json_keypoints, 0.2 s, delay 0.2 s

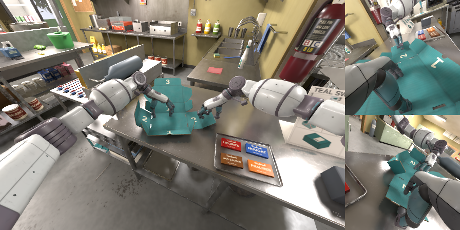R 760 -216 21, 0 9 -100, -4 100 9, 25, tips 24 26 133, 25 90 135, 9 54 93. L 795 66 25, -19 -6 -98, -14 99 -4, 83, tips 22 -7 154, 29 -109 155, 5 -111 154. Base. Head 0 42. Camera 200 0 552, 74 0 -67, 0 -100 0
{"right": {"points": [760.3, -226.0, 140.8, 760.9, -238.1, 19.3, 759.3, -193.3, 23.1], "thumb": [24.3, 26.4, 133.4], "index": [24.9, 89.6, 135.3], "middle": [8.6, 54.1, 93.3]}, "left": {"points": [817.6, 73.5, 142.6, 787.8, 117.2, 23.2, 801.8, 15.2, 26.8], "thumb": [22.2, -6.7, 153.8], "index": [29.4, -108.8, 154.6], "middle": [5.5, -111.4, 154.5]}, "base": [0.0, 0.0, 0.000], "head": [0.001, 0.733]}

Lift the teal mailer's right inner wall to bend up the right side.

{"right": {"points": [761.3, -215.4, 142.5, 761.8, -230.3, 21.7, 760.4, -190.4, 23.4], "thumb": [24.3, 30.7, 133.3], "index": [25.4, 85.6, 135.3], "middle": [8.6, 54.1, 93.4]}, "left": {"points": [818.5, 72.1, 130.4, 787.1, 117.8, 11.7, 801.3, 13.9, 14.4], "thumb": [21.3, -6.9, 152.8], "middle": [4.5, -115.3, 156.4]}, "base": [0.1, 0.0, 0.000]}
